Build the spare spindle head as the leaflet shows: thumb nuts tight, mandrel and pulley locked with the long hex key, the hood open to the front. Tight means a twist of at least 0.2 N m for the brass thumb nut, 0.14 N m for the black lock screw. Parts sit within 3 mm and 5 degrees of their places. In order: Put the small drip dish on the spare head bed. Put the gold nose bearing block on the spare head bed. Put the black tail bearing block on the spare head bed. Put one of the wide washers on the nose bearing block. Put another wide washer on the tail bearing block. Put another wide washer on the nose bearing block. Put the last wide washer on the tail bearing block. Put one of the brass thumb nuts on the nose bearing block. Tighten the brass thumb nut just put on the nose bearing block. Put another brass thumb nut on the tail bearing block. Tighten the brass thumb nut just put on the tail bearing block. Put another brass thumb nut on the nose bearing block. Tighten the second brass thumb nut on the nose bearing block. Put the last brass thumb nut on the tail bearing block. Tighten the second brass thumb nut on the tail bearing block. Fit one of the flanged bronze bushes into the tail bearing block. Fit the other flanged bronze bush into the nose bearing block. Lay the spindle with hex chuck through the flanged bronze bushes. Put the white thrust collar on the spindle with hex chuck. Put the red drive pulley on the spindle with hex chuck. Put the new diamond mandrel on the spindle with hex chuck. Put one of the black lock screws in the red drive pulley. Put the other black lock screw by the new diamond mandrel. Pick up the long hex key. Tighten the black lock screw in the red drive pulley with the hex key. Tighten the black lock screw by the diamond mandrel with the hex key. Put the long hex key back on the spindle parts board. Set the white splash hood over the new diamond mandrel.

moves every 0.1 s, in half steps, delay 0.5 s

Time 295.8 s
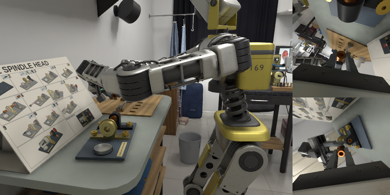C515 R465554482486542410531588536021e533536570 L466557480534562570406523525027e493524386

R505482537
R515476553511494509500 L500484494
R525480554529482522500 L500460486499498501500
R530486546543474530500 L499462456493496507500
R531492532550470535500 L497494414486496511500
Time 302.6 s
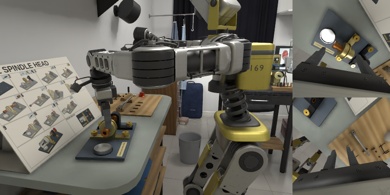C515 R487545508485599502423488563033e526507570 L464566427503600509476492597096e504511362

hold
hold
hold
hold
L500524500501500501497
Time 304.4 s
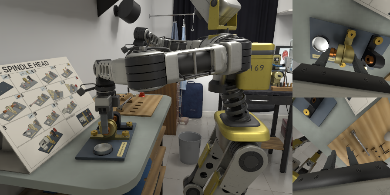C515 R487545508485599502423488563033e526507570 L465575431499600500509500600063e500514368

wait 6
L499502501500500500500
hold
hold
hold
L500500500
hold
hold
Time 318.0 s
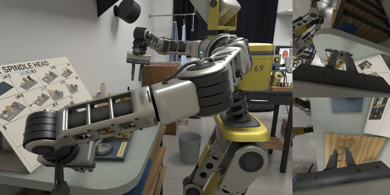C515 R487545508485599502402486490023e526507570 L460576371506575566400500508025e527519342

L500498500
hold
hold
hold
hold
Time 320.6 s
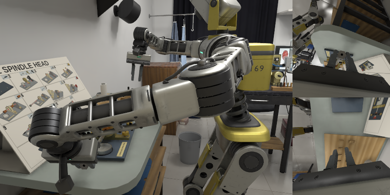C515 R487545507485599502402486489023e526507570 L460577375506576565400501508025e527519342

L501498496
L500498492503500500500
hold
L500498500503500500500
hold
hold
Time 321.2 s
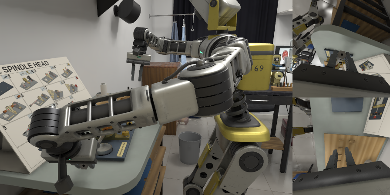C515 R487545508485599502402486490023e526507570 L460577375506576565400501508025e527519342

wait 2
L500498503
L500498506
L500498508
L501498507
L501498507
L500498508
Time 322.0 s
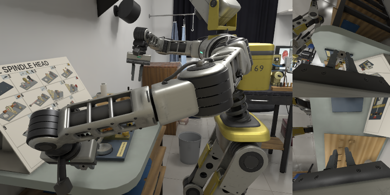C515 R487545508485599502402486490023e526507570 L460576374506575566400501508025e527519342

L500498511
L500498508
hold
hold
L503498520
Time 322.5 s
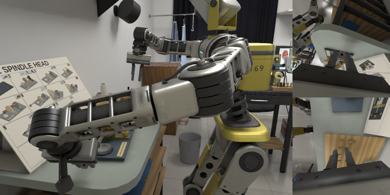C515 R487545508485599502402486490023e526507570 L460576376506575566400501508025e527519342

L505498540
L505498551
L505498551
L503498552
L505498554
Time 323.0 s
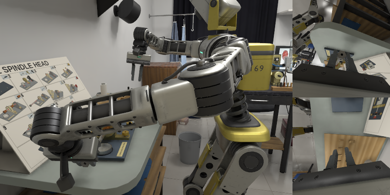C515 R487545508485599502402486490023e526507570 L460576378506575566400501509025e527519342

L505498554
L505498551
L504500544
L504498533
L503498520
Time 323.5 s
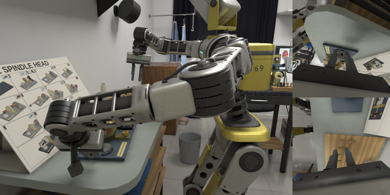C515 R487545508485599502402486490023e526507570 L461576390506575566400501508025e527519342

L501498513
L500498511
L501498510
hold
hold
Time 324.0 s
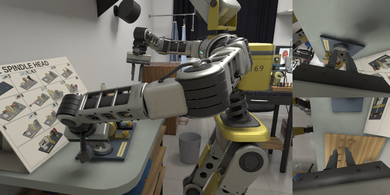C515 R487545508485599502402486490023e526507570 L462576402506575566400501508025e526520343

L500498500
hold
hold
L501498518
L504498538
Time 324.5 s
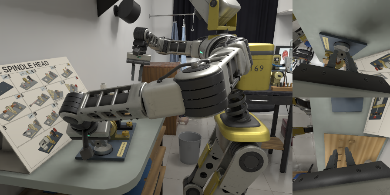C515 R487545508485599502402486490023e526507570 L462576405506575566400501508025e525520343

L505498548
L505498548
L505498548
L504498547
L504500538
L502500528
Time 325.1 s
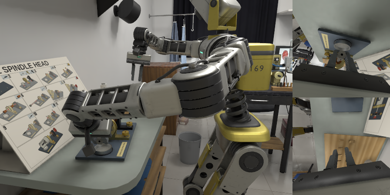C515 R487545508485599502402486490023e526507570 L463576410506575566400501508025e524520344

L503498520
L503498514
hold
hold
L501500510
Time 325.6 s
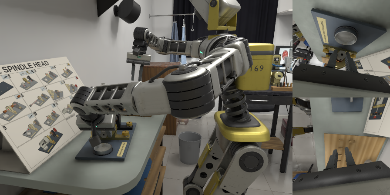C515 R487545508485599502402486490023e526507570 L464576421506575566400501508025e520521347

L501500507
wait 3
R498508527497516506517
R498518558493536513500
R497526586491552520500
R496532602488562522500
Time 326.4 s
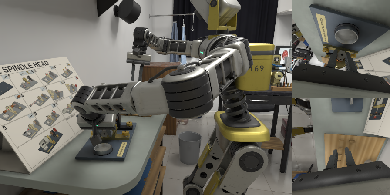C515 R487545508485599502402486490023e526507570 L464576422506575566400501508025e520522347

R494534609485566525500
R494534612484566527500
R494530606481562527500
R496528596481558524500
R497524583481550521500
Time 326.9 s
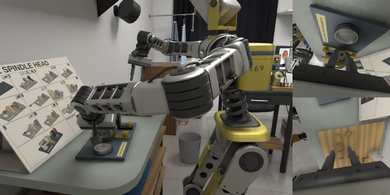C515 R487549521476597503405475519040e535510578 L464576422506575566400501508025e520522347

R496522576483544520500
R494524586478546521500
R496530599473554526500
R497532609468558531500
R497532612466556531500
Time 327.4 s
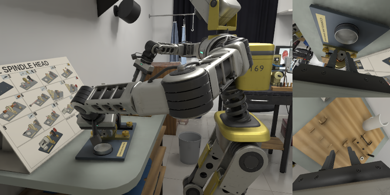C515 R485557546458591507435465567040e562514590 L464576422506575566400501508025e520522347

R495532610463554531500
R494532603464552529500
R490534573476536521500
R489534541487520513500
R493522515
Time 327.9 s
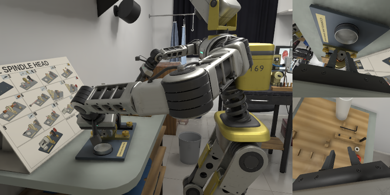C515 R484565573441580511487477596040e582511591 L464576422506575566400501508025e520522347

R497508506
R499502501500500500500
hold
R500500500
hold
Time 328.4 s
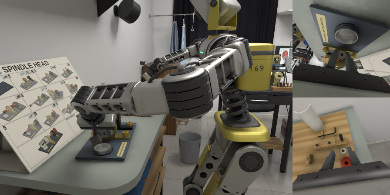C515 R482574593431571515522500598040e588509591 L464576422506575566400501508025e520522347

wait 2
R493520501
R486538503
R483548503
R483544505
R487534504
R491524503
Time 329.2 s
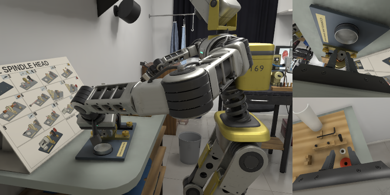C515 R482574593431571515522500598040e587510591 L464576422506575566400501508025e520522347

hold
R499504501
hold
R500500500500500500460
hold
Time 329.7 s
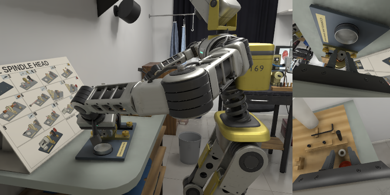C515 R478584594431571515522500598040e581514591 L464576422506575566400501508025e520522347

hold
R500500503
hold
hold
hold
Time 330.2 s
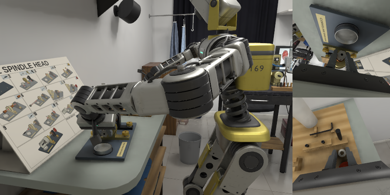C515 R478585594431571515522500598022e580515591 L464576422506575566400501508025e520522347

hold
R500486489496506487500
R502472473489512472500
R502476451482518453500
R505488434475522440500e421508496
R507490421473526435500
R506484414474528436500
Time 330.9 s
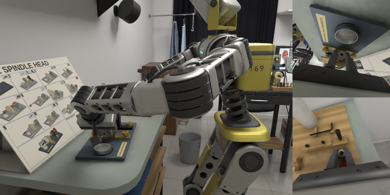C515 R478585594432572516522500597022e580515591 L464576422506575566400501508025e520522347

R504482407478532446500
R500478405484534460500
R497480417490532479500
R494484428496528493500
R490482421499532499500
